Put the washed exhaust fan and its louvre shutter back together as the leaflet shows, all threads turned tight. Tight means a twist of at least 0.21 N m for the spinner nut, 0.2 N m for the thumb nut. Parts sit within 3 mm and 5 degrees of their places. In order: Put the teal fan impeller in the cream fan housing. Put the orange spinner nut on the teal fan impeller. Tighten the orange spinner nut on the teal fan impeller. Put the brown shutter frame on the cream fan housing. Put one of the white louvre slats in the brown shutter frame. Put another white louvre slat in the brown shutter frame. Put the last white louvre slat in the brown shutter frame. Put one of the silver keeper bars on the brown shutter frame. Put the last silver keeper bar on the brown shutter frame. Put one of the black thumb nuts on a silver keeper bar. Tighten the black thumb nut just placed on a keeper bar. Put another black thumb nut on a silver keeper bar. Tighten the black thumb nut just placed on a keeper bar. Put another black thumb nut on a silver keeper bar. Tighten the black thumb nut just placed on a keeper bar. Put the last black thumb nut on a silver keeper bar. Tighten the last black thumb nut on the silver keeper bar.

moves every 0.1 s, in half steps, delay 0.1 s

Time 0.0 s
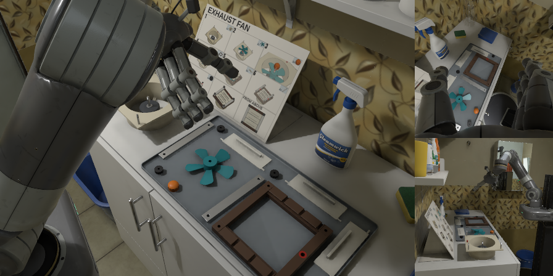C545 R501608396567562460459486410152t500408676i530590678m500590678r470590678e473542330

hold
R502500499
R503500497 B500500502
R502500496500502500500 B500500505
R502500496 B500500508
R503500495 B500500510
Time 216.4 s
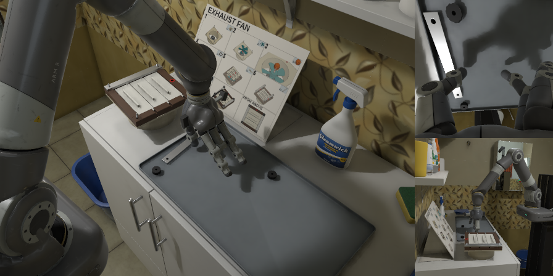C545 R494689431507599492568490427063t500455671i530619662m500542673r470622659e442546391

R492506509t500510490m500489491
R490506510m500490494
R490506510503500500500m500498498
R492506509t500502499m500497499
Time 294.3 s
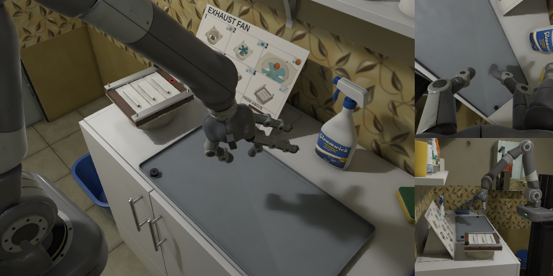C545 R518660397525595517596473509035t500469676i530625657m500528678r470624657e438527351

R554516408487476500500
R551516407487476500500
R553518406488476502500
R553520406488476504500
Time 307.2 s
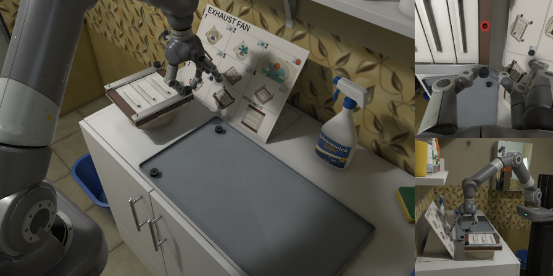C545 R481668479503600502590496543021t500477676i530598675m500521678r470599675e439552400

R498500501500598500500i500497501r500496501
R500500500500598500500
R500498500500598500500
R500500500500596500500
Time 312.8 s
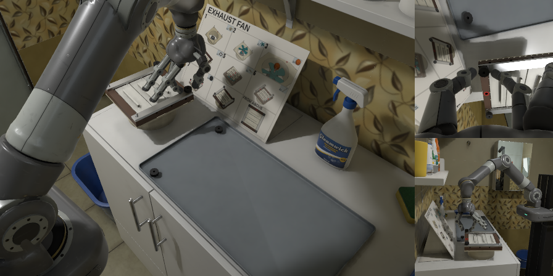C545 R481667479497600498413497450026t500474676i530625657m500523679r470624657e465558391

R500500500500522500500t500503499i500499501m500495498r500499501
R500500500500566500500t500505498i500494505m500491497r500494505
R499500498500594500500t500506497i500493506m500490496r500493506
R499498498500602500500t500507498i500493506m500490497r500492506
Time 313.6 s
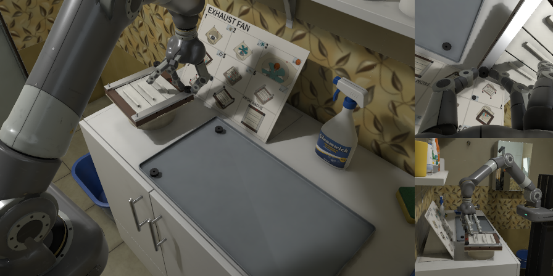C545 R481668479497600502417497556020t500477676i530613667m500521678r470612667e457554393

R499498498500602500500i500492505r500492505
R499498498500602500500r500492505
R499500498502602499500i500493504r500492505
R497498500502602499500
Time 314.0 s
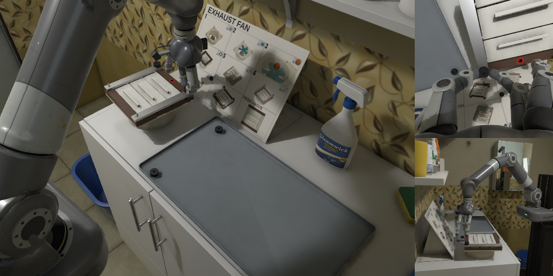C545 R481668479499600503481497598020t500477676i530605672m500521678r470603673e451552395

R498498501500602500500
R498500501500602500500i500497501
R498498501500602500500
R498498501500602500500i500498501
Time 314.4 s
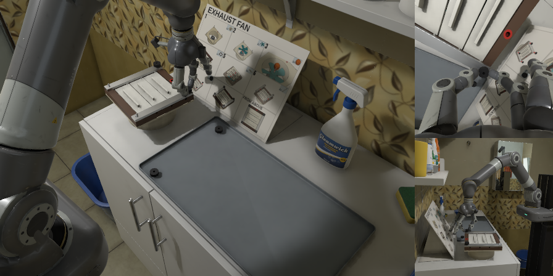C545 R481668479502600503557497582020t500477676i530599675m500521678r470599675e443552398

R498500501500602500500i500496501
R498498501500602500500
R498498501500602500500
R500500500502602499500
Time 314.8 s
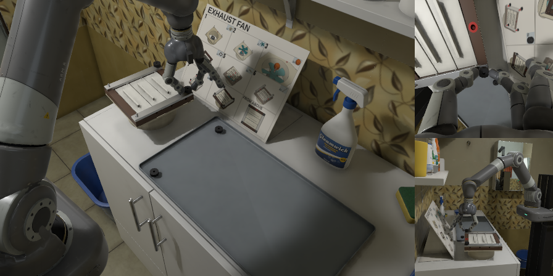C545 R481668479503600500598497518020t500477676i530595676m500521678r470598675e437553402

R500500500500602497500
R500498500499604498500
R501498502500602500500
R500498500500602500500
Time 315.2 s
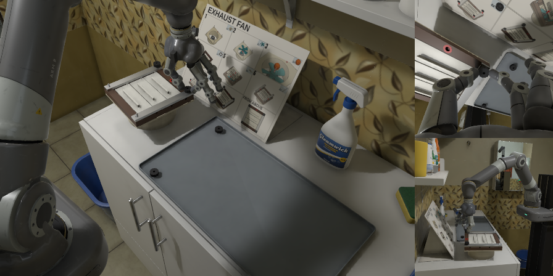C545 R481668479503600498581496442020t500477676i530594676m500521679r470598675e430556406

R500498500500602500500
R501500502500602500500
R500498500500602500500
R500498500500602500500
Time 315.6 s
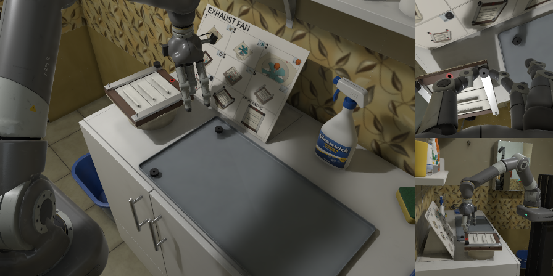C545 R481668479500600496516496401020t500477676i530594676m500521679r470598675e425560410

R500500500499602498500
R500498500499602498500
R500498500500578500500
R500500500502536499500
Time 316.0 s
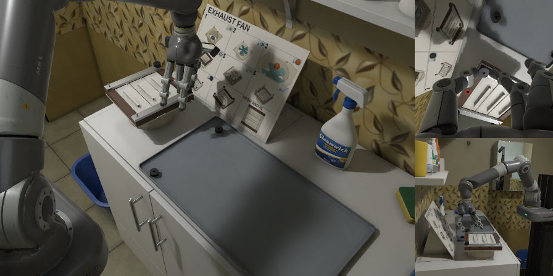C545 R481668479498600497450496414020t500477676i530594676m500521679r470598675e421563413

R500498500500508500500
R500498500500500500500
hold
hold
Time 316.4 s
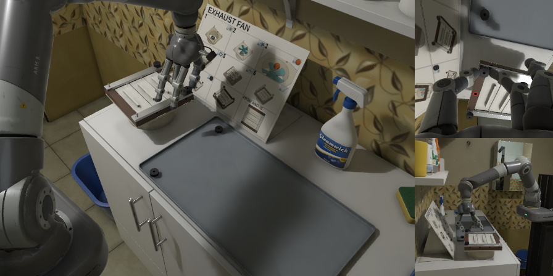C545 R481668479498600497436497423020t500478676i530594676m500521679r470598675e420564413

R500498500t500503499m500495498
R500496500t500501500m500500501
R499492498t500498500m500501500
R499490498500498500500t500497500m500503500
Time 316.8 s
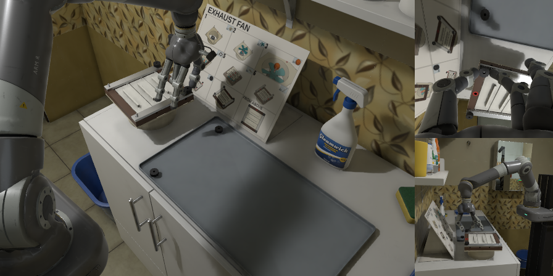C545 R481667479498600497436497423023t500477676i530594676m500523679r470598675e419563413

R500490497500488500500t500496500m500503499
R502492499500472500500t500493500i500509496m500506500r500507496
R500496500500442500500t500495500i500516492m500505500r500515491
R500498500500412500500i500521488r500520487
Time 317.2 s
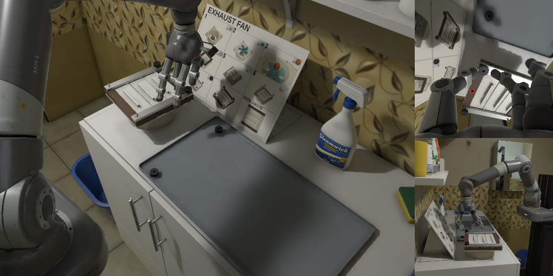C545 R481665479499600497457497410033t500471676i530602673m500527679r470604672e421561411

R500500500500398500500i500519487m500501499r500518487
R500500500500394500500i500514490
R500498500500396500500i500510493r500507494
R499498498500396500500r500504496
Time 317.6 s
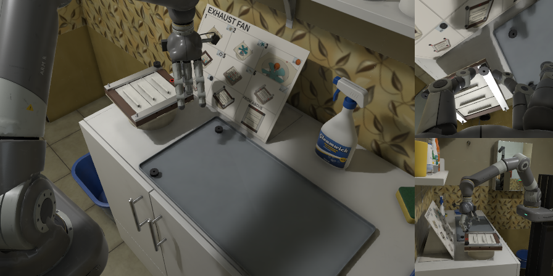C545 R481665479501600497526497403035t500470676i530621660m500528678r470621660e425558409

R499500498500396500500i500502498
R500500500500396500500
R500500500500396500500i500502498r500501499
R500500497500398500500i500504496
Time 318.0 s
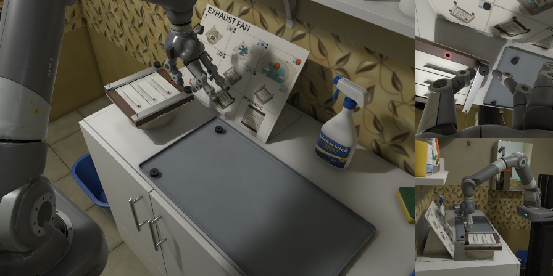C545 R481665479503600499587496451035t500470676i530621660m500528678r470624657e431555404

R499498498500396500500
R500498500498396501500
R502500499498396501500
R502500499500396500500
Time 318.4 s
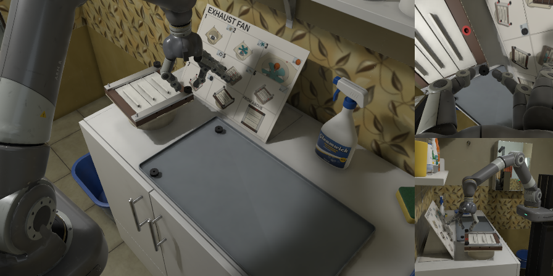C545 R481665479504600501592496539035t500470676i530622659m500528678r470624657e439552399

R500500497500398500500
R500500500500398500500
R500500500498396501500
R502500499498396501500
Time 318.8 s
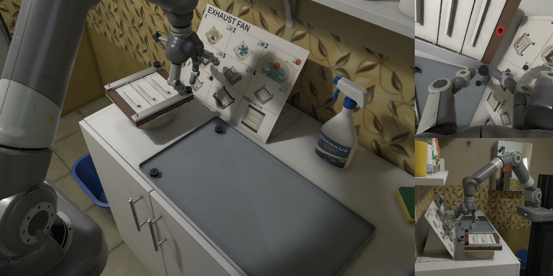C545 R481665479502600503545496589035t500470676i530622659m500528678r470624657e444551396

R502500499501398502500
R502500499501396502500
R502500499500398500500
R501500502500400500500
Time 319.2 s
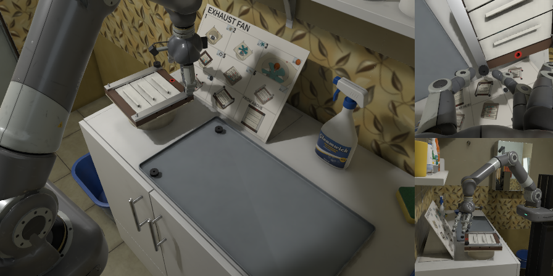C545 R481665478499600503458496591035t500470676i530622659m500528678r470624657e453552393

R501500502500402500500
R500500500500402500500
R500500500500400500500
R500500500500402500500
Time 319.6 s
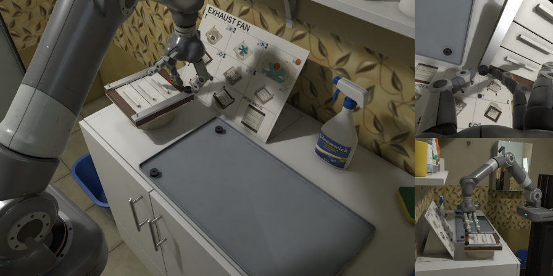C545 R481665479497600502407496536035t500470676i530622659m500528678r470624657e459554391

R501500502500400500500
R501500502499398498500
R500504500499418498500
R498508501500446500500t500503499i500503497m500499500
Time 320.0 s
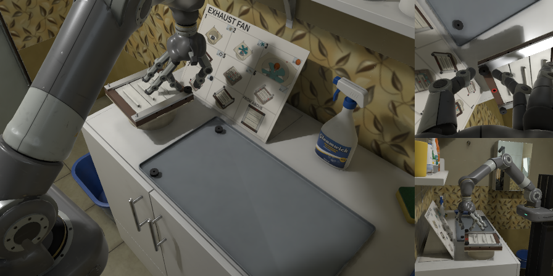C545 R481665479497600499404497471035t500470676i530622659m500528678r470624657e463557391

R500510500500468500500t500506499m500490500
R502510499500480500500
Rt500505500i500503497m500495500
Rt500505500m500501500
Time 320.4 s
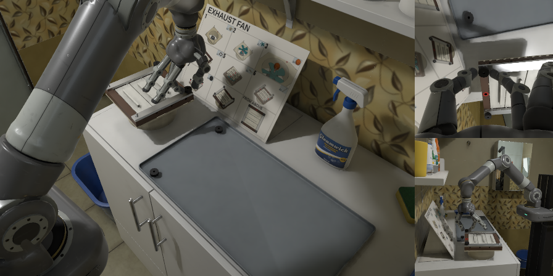C545 R481668479497600498414497450024t500474676i530621660m500522678r470624657e465558391

R500500500500532500500t500501500m500498499
R500500500500574500500t500502499i500502498m500492498r500498502
R500500500500596500500t500504498i500498502m500489497r500494505
R500500500500602500500i500494505r500493506
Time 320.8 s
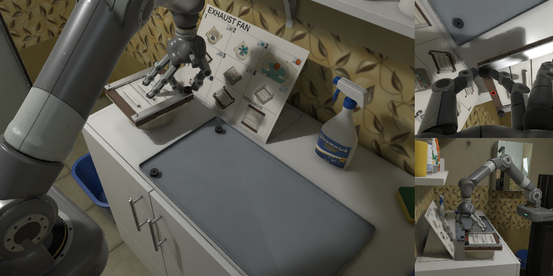C545 R481668479497600500400497493021t500476676i530619662m500520678r470623659e463557392

R502500499500604500500t500506498i500492506r500492506
R502498499500604500500i500492506r500492506
R502498499500602500500i500494505r500492506
R499500498500602500500i500494504r500492505
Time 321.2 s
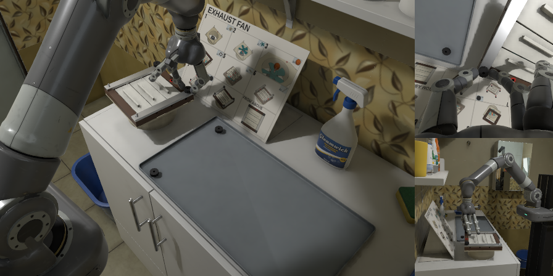C545 R481668479497600502425497567021t500476675i530611668m500520678r470613666e457554393

R499500498500602500500i500497502r500492505
R499498498500602500500r500492505
R499500498500602500500r500492505
R499500498500602500500r500492505
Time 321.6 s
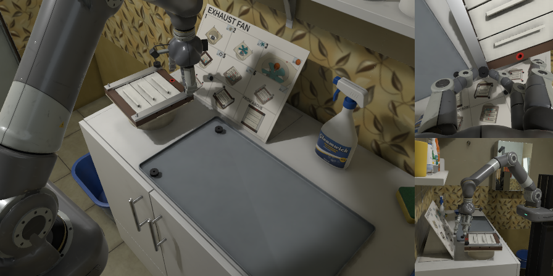C545 R481668479499600503485497599021t500476675i530606672m500520678r470605671e452553394

R499498498500604500500r500492504
R499498498500604500500
R499500498500602500500
R499500498500602500500t500505499r500498501
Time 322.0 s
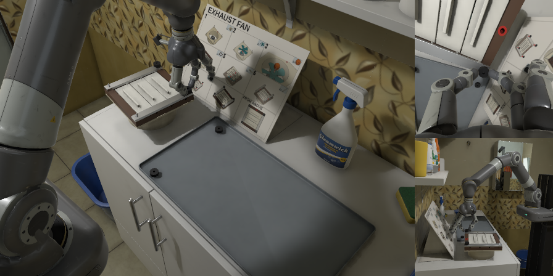C545 R481668479502600503568497573021t500477675i530606672m500520678r470596676e443552398

R498498501499602498500
R498498501499602498500
R498500501500602500500
R500500500500602500500
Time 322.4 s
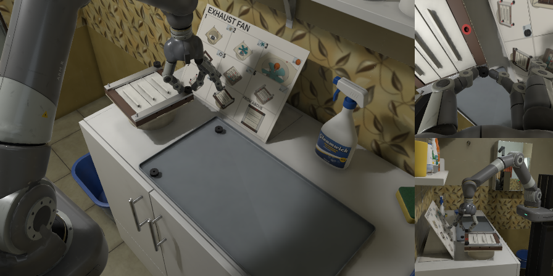C545 R481668479503600500600497504021t500477676i530605672m500520678r470595676e436553402

R500500500500602500500
R498500501500602500500
R500498500500602500500
R500500500500602500500
